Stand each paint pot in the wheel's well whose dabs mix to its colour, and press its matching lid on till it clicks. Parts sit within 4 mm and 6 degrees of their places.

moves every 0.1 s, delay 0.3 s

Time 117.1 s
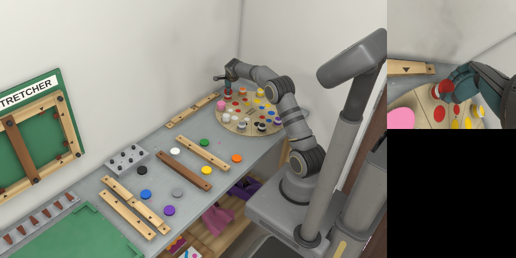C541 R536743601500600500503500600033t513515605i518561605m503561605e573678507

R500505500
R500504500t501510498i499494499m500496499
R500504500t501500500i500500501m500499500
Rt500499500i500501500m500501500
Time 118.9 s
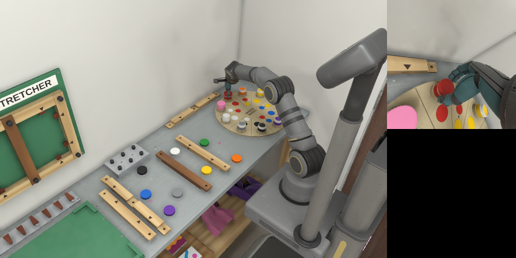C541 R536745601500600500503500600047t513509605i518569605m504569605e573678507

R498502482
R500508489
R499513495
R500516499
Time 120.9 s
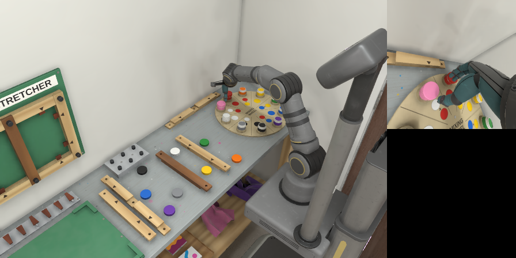C541 R530738579500600501497499600052t513507605i518573606m503572606e575665491

R474500441500494500500
R474501441499494500500
R474501442499494500500
R475502442499494500500
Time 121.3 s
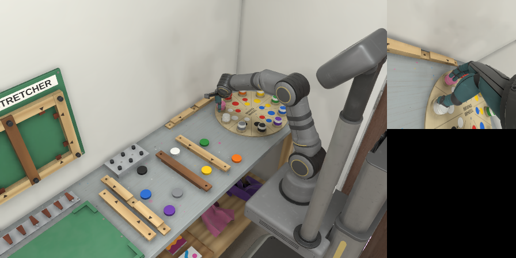C541 R521737557500600501489499599053t513507605i518572606m503572606e577659480

R475505443500494500500
R477515447500494499500
R480524454500494499500
R487530470
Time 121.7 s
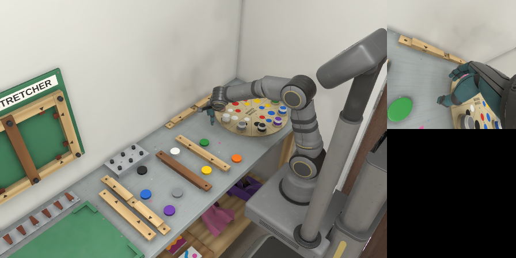C541 R512738536499600500482499598053t513507605i518572606m503572606e580657472

R494529486499498500500
R498519497
R500509501
hold
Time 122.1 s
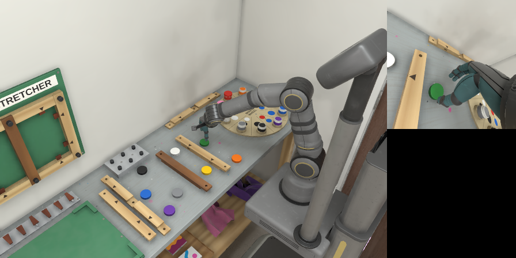C541 R507748523500600501477499597053t513507605i518572606m503572606e576658471

hold
hold
hold
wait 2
R500500502
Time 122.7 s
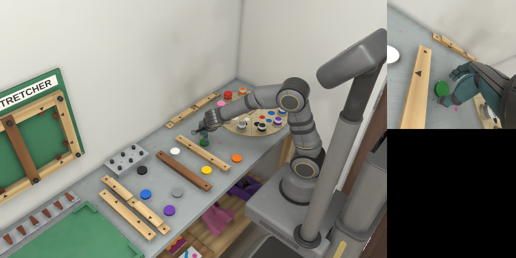C541 R507750523500600500477500597053t513507605i518572606m503572606e575658472

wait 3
R501504501
R501509502
R501513502e495503506
R500512502t500503500i500499500m500497500
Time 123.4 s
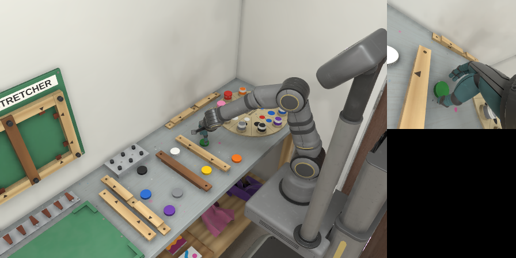C541 R507750523500600500477500597053t513507605i518572606m503572606e575658472

R500509501t500505500i500497500m500495500
R500506501m500495500
Rt500504500i500496500m500495500
Rt500504500i500496500m500494500
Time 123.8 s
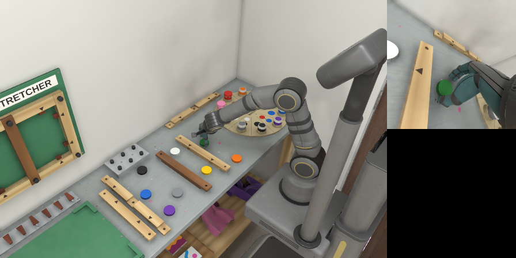C541 R507754524500600500477500597049t513509605i518572606m503570606e573659474

Rt500504500i500496500m500494500
Rt500504500i500495500m500494500
Rt499500500i500495500m500497500
R500498501t500499500i500494500m500500499
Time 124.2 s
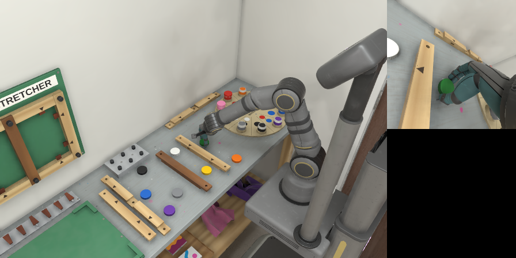C541 R507755524500600500477500597039t513514605i518567606m503563606e572660474

R501489501500502500500i500494500
R503477503500505500500
R513465510500510500500t500509499i500496499m500497500
R523460518500514500500t501516497i500493498m500494499
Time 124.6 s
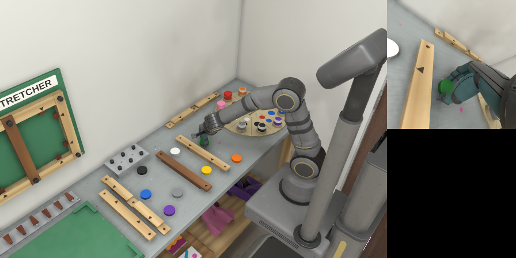C541 R507754524500600500477500597037t513512605i518561606m503562605e573659474

R535464528500517500500t501521496i500489497m500493499
R543473534500518500500
R548484538500519500500t501516497
R551491539500519500500t501513498i499491498
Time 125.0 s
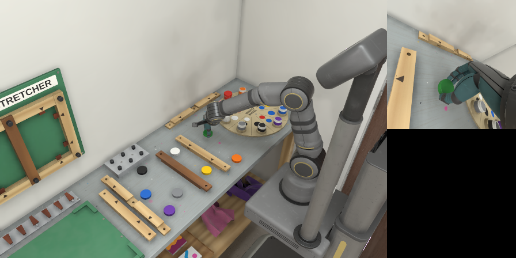C541 R514741529500600500492500600034t513515604i518561606m503561605e580657471

R551496540500519500500
R551499540500519500500
R551500540500519499500
R551500540500518499500
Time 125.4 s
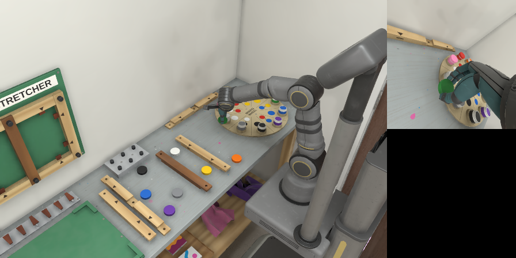C541 R532737544499600500516500599034t513514605i518561606m503561605e584656472

R551500540500518500500
R550500540500518500500
R550500540500519500500
R551500540500519499500
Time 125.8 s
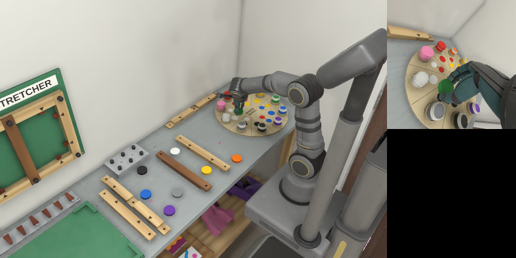C541 R550737559500600500538500592034t513514605i518560606m503561605e584657476

R551500540501518499500
R551500540501518500500
R550500539501518500500
R551500540500519500500
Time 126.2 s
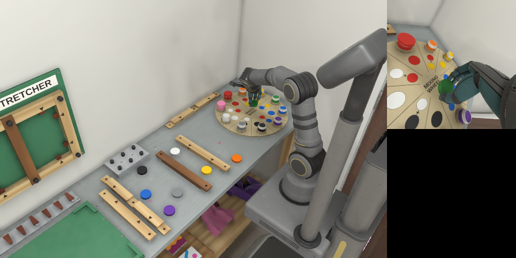C541 R568737574500600500559500581034t513514605i518560606m503561605e582659484

R551501540500520500500
R550505539500519500500t501515497i499490498m501494498
R534512527501513500500t502517497i499489498m501493498
R516518513t502519496i499488497
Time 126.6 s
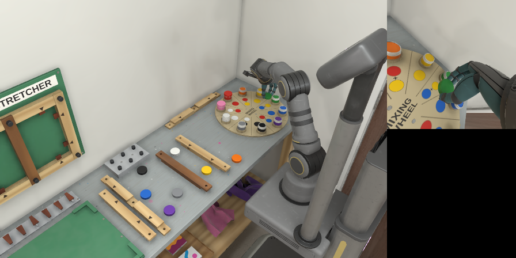C541 R586737588500600499576501565034t513514605i518560606m503561605e580666496

R504514503501502499500
Rt501514498i499491498m500495499
Rm500495498
hold
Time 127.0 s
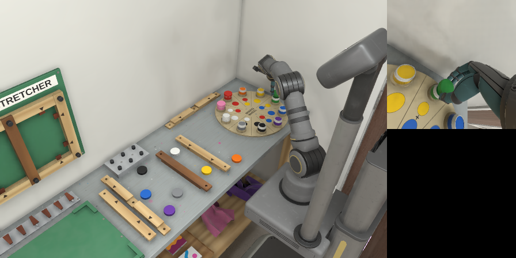C541 R594742596500600500583500555033t513514605i518560606m504560605e580672504

R499500500
hold
hold
hold
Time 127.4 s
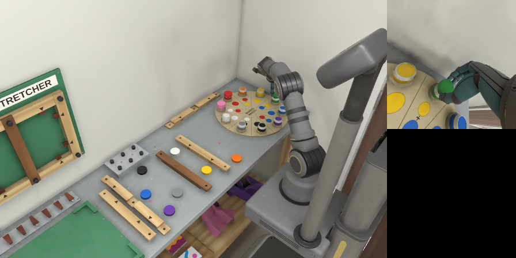C541 R594742596500600500584500555034t513514605i517560605m503560605e580672504

R499500499
hold
hold
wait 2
R501502500t500514497i500492498
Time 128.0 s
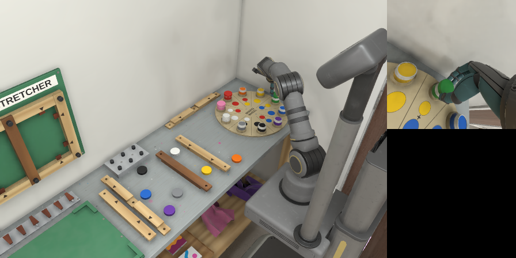C541 R594743595500600500583500555034t513514605i517560605m503560605e580672504

R501504500
R501506500
R500506500
R500506500
R500505500t500511499i500494499m500496499
Rt500504500i500498500m500499500
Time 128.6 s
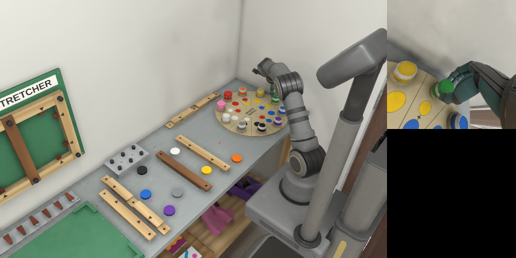C541 R594744595500600500583500555034t513514604i518560605m503560605e580672504

Rt500499500i500501500m500501500
Rt500499500i500501500
Rt500498500i500502500m500502500
Rt500498500i500502500m500503500
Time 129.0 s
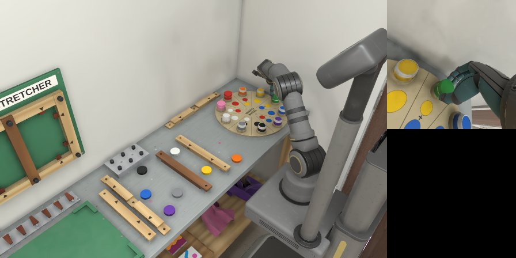C541 R594746595500600500583500555035t513513605i518561606m503561605e579672505

Rt500495500i500507500m500507500
Rt500497500
Rt500499500
hold
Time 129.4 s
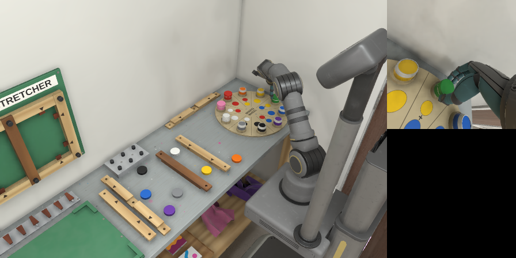C541 R594746595500600500583500555042t513510605i518564606m503564605e579672505

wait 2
R500494500
R499488499
R491488495
R484492491
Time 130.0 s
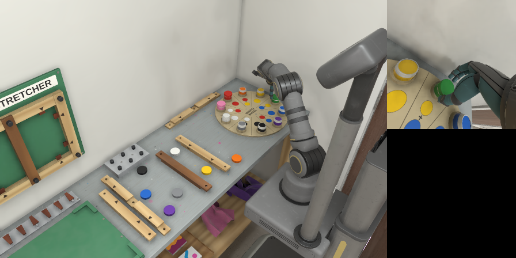C541 R594746595500600500583500555047t513509605i518569606m503569605e579672504

R481498489
R484502490e499496494
R490507494
R496511498
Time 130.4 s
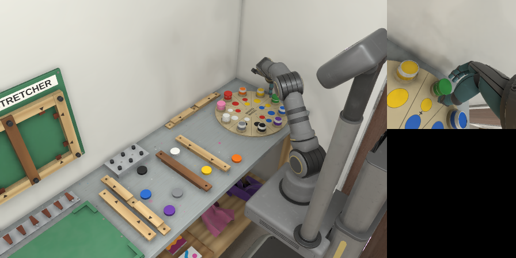C541 R591742593500600500583500555047t513509605i518569606m503569605e578670502

R499514500
R499516500
R499516500m501501501
R499516500
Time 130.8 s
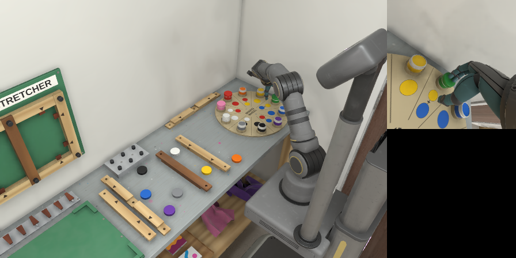C541 R588744591500600501583499555047t513509605i518569605m503568605e578670501

hold
hold
R499503500m501502502
R498491497
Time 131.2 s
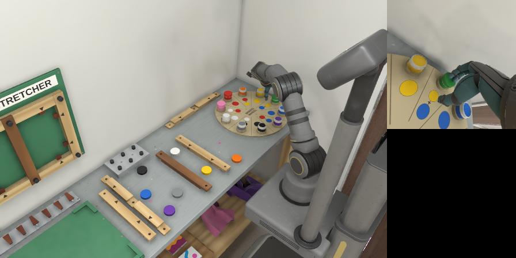C541 R588744591502600503583497555047t513509605i518569605m503568604e578670501

R490483484497497503500
R482477468498495502500t500497500i499503500m500503501
R474482453499493501500i500503500m500502499
R470491446500493500500t500498500
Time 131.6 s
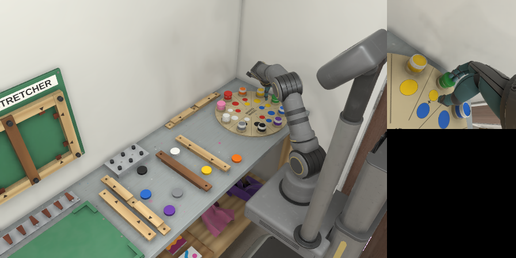C541 R587743590501600501583498555048t513509605i518569605m504570606e578669499

R468498443500492500500
R468500443499492500500
R468501443499492500500
R468500443499493500500
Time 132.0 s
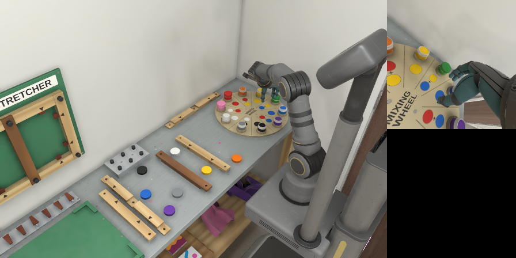C541 R578737573500600501578499562053t513507605i518572606m504572605e582659484

R468500442499493500500
R468500442499493500500
R468500443499492500500
R468500443499492500500
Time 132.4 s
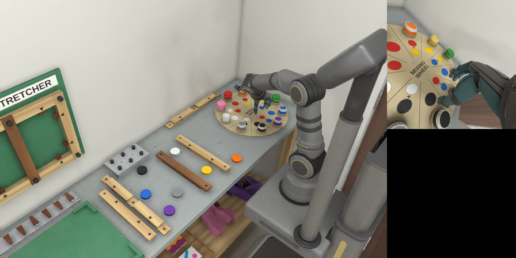C541 R567738552500600501572499569053t513507605i518572606m504572605e589655471

R468500443499493500500
R468501443499493500500
R468502443499493500500
R468505444499492500500
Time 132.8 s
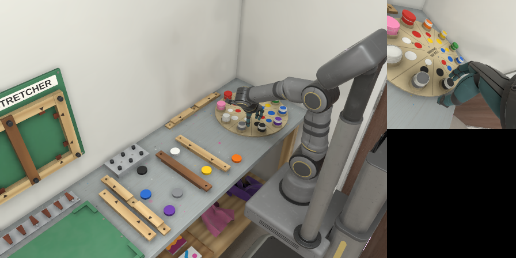C541 R556738531500600501565499576053t513507605i518572606m504572605e595654464

R470514447499492500500
R473524453499492500500
R482530469
R492529486
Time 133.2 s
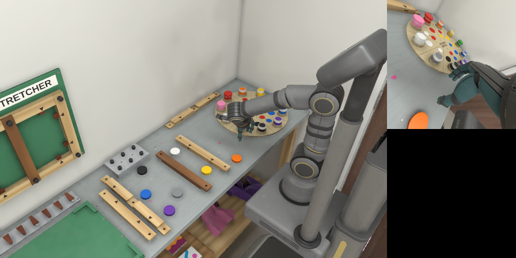C541 R546739510500600501557499582053t513507605i518572606m504572605e596654462

R498520497499499501500
hold
hold
R500500501500500500500
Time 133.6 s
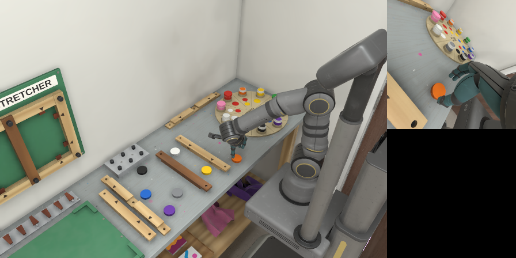C541 R540749500501600500553499585053t513507605i518572606m504572605e589654463

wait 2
R500504501
R500509502
R500512502
R500512502t500503500i500498500m499497500
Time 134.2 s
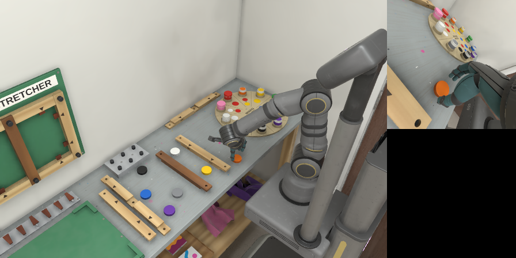C541 R540750500500600500552500585053t513507605i518572606m504572605e589654464

R500509501t500505500i500496500m499495500
R500506501i500496500
Rt500504500i500495500m500495500
Rt500504500i500495500m500495500
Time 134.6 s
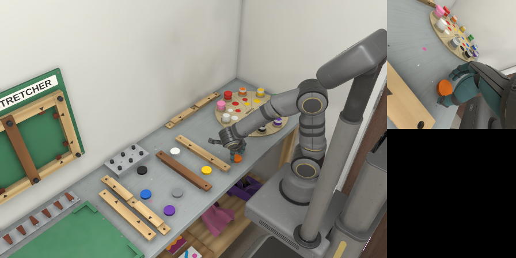C541 R540754500500600500552500585051t513508605i518571606m504571605e586655465

Rt500504500i500495500m500495500
Rt500504500i500495500m500495500
Rt500504500i500494500m500495500
R500498501t500501500i500499500m501500500
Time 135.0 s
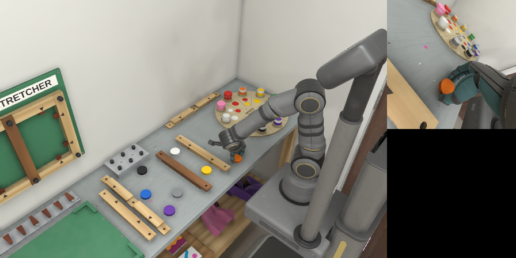C541 R540755500500600500552500585040t513513605i518565606m503565605e585655465

R501489502t500508499i500496499m500499499
R501477505500499500500t501515497i499492498m500497499
R503465516500497500500t501519495i499489497m500494498
R505460529500496500500t501512498i499493499m500496499
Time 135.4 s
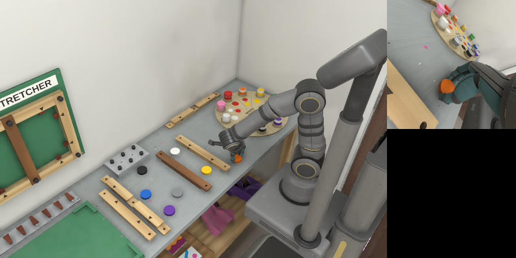C541 R540755500500600500552500585037t513513605i518563606m503563606e586655465

R507465544500495500500t501512498i500491499m501494499
R509474555500495500500
R510484561500495500500t501513498i500491498
R510491564500494500500t501516497i499490498m500494499
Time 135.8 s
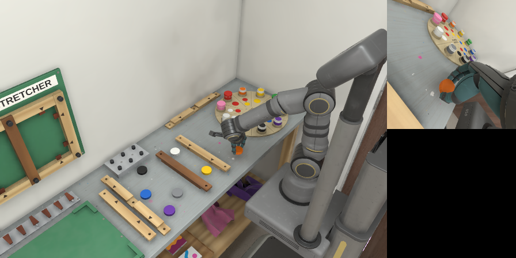C541 R541743507500600500549500587034t513516604i518562605m503563605e595654462

R510496564501494500500t501518496i499489497m500493498
R511499565501494500500t501519496
R511500565501495500500
R511500565501495500500
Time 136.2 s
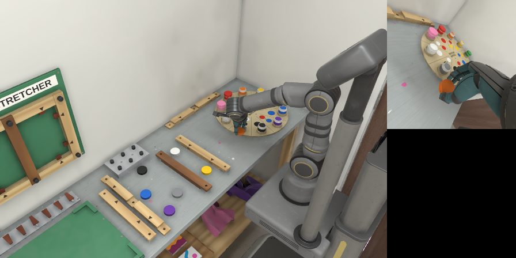C541 R544737528500600499543501590033t513515604i518561605m503562605e592654466

R510500565501495500500
R510501565501495500500
R510501564500495500500
R509501564500494500500
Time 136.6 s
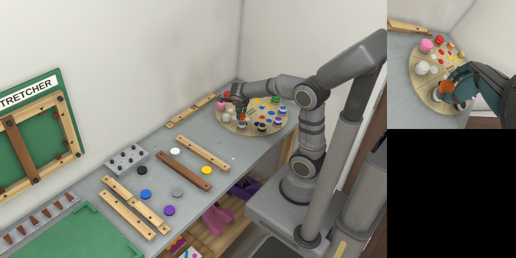C541 R547737552500600500537500593033t513516604i518561605m503562605e585656474

R509501565501494501500
R510501565501494501500
R510501565501495501500
R510501564501495500500
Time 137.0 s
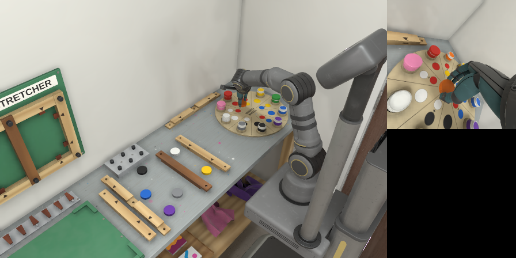C541 R550736575501600499531501595033t513516604i518561605m503562605e578662487

R509503563501495500500
R507507558500495501500
R505514542500496501500
R503520524
